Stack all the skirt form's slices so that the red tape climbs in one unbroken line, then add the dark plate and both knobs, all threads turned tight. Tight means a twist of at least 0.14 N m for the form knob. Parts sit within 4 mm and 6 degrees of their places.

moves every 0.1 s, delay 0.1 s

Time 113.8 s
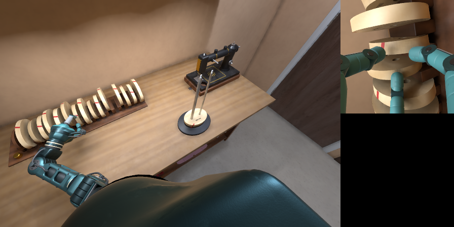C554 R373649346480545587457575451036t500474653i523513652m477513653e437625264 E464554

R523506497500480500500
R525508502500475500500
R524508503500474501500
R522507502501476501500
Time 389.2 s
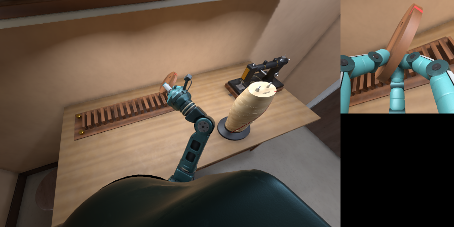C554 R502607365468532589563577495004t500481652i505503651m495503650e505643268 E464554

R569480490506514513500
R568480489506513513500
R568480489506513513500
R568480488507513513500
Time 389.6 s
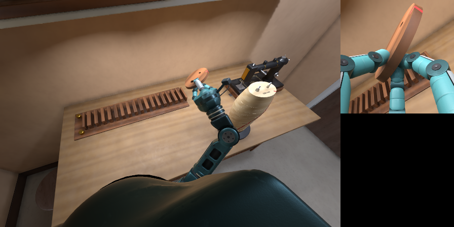C554 R531598361482519596545589491004t500481652i505503651m495503650e513642265 E464554

R568481488507513513500
R568483488508513513500
R568485488508513514500
R567489488508514515500
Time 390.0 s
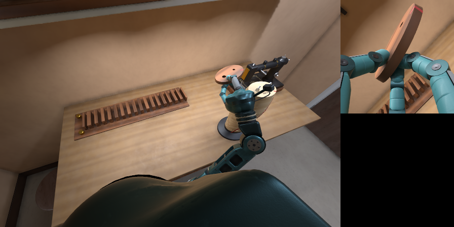C554 R560590356497507600526596494004t500481652i505503651m495503650e522639265 E464554

R564492488507514514500
R553497490505512512500
R539499493504510509500
R520500496
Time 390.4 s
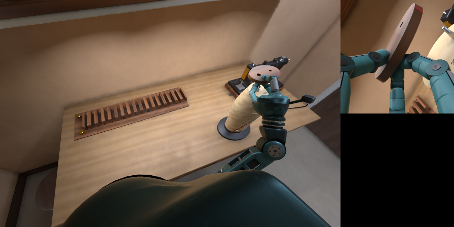C554 R587586351515498599505600501004t500481652i505503651m495503650e529635265 E464554

hold
R499500500500501500500
hold
hold
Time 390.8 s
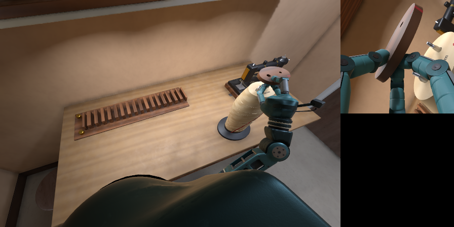C554 R593586350520497598501600503004t500481652i505503651m495503650e530635265 E464554

R500500500
hold
R499503500
R498509500
R498515500
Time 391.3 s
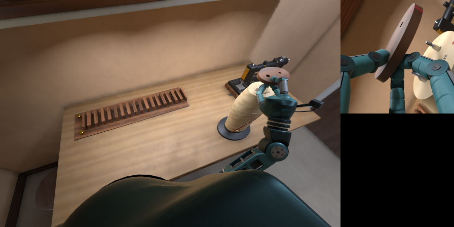C554 R593587350520497598501600503004t500481652i505503651m495503650e530635265 E464554

R498517500499500500500
R499516501
R499513501
R499511500
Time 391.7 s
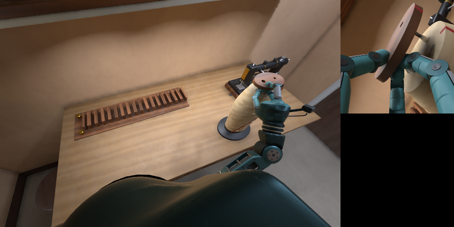C554 R592594351520498598501600502004t500481652i505503651m495503650e528637264 E464554

R500510499
R500508499
R500504500
hold
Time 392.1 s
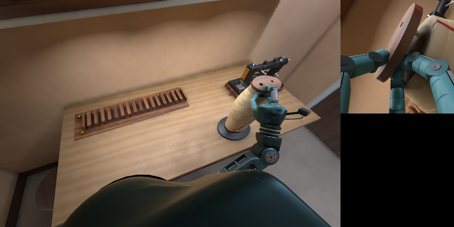C554 R592597351520498598501600502004t500481652i505503651m495503650e527637263 E464554

hold
R500500501500500500500
hold
hold
hold
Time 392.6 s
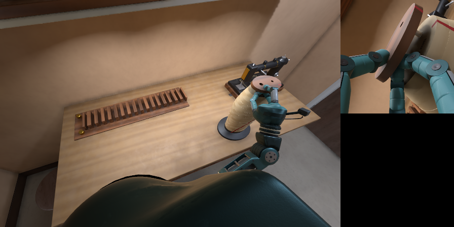C554 R592597351520498598501600502004t500481652i505503651m495503650e526637263 E464554

R500500500t500530482
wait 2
Ri469482469m530483470
R500500500500500500500t500522489i477487480m522487481
R500502501499500500500t500507497i494497495m506497495
R500503501497500501500t500499500i503502500m497502500
